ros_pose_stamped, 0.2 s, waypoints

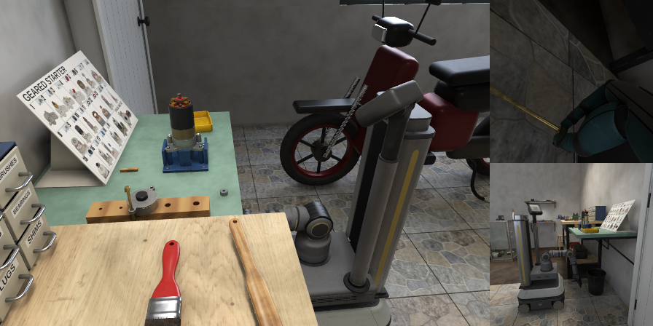R 468 85 65, 13 -8 -99, 54 84 1, 1, tips 12 28 105, 14 47 106, 5 37 58. Base. Camera 406 919 1379, -8 -84 -53, -100 10 0
pose: {position: {x: 0.4680, y: 0.0849, z: 0.0650}, orientation: {x: 0.279, y: 0.957, z: -0.019, w: 0.076}}
gripper: {position: 0.0012}
thumb: {thumb_x: 0.0124, thumb_y: 0.0281, thumb_z: 0.1049}
index: {index_x: 0.0136, index_y: 0.0474, index_z: 0.1056}
middle: {middle_x: 0.0054, middle_y: 0.0365, middle_z: 0.0576}
base: {forward: 0.0000, left: 0.0000, turn_left: 0.000}

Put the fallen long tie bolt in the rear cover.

pose: {position: {x: 0.4597, y: 0.0901, z: 0.0848}, orientation: {x: 0.280, y: 0.958, z: -0.012, w: 0.055}}
gripper: {position: 0.0000}
thumb: {thumb_x: 0.0131, thumb_y: 0.0325, thumb_z: 0.1037}
index: {index_x: 0.0136, index_y: 0.0427, index_z: 0.1039}
middle: {middle_x: 0.0054, middle_y: 0.0365, middle_z: 0.0575}
base: {forward: 0.0002, left: 0.0000, turn_left: 0.000}
